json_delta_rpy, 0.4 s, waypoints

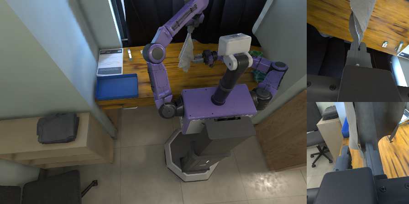R 482 6 211, -3 99 -11, 100 3 0, 27. L 509 60 447, 20 3 -98, -17 99 0, 2. Base. Camera -342 318 1179, 47 0 -88, -8 -100 -4

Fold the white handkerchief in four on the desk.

{"right": {"position": {"x": 0.0, "y": 0.5, "z": -0.1}}, "left": {"position": {"x": 0.0, "y": -0.1, "z": 0.1}, "rotation": {"roll": 0.0, "pitch": 0.0, "yaw": -0.1}, "grip": 0.00}, "base": {"forward": 0.2, "left": 0.0, "turn_left": 0.0}}
